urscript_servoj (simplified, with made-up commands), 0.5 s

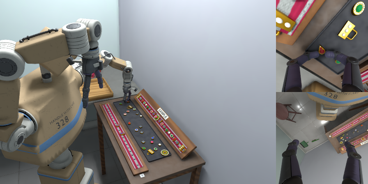R joints 170 1 -147 76 51 99 173, 280 -98 540, 0 0 -100, 0 100 0, 126, tips 0 -74 146, 0 74 147. L joints 72 87 -107 59 -58 16 148, 187 709 15, 0 0 -100, -16 -99 0, 13, tips 0 15 130, 0 -15 131. Torso joints 522. Base. Camera 589 -758 947, -18 85 -49, 97 22 2
right: servoj([2.9662, 0.0226, -2.5580, 1.3203, 0.8848, 1.7309, 3.0213])
right: rq_move(0)
right: set_thumb([0.000, -0.074, 0.146])
right: set_index([0.000, 0.074, 0.147])
left: servoj([1.2624, 1.5209, -1.8724, 1.0369, -1.0042, 0.2852, 2.5810])
left: rq_move(228)
left: set_thumb([0.000, 0.015, 0.130])
left: set_index([0.000, -0.015, 0.131])
set_torso([0.522])
set_base([0.000, 0.000, 0.0000])

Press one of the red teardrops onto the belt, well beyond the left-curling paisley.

left: servoj([1.2462, 1.5071, -1.8660, 1.0136, -1.0015, 0.2988, 2.6657])
left: rq_move(200)
left: set_thumb([0.000, 0.022, 0.130])
left: set_index([0.000, -0.022, 0.131])
set_base([0.000, 0.000, -0.0001])
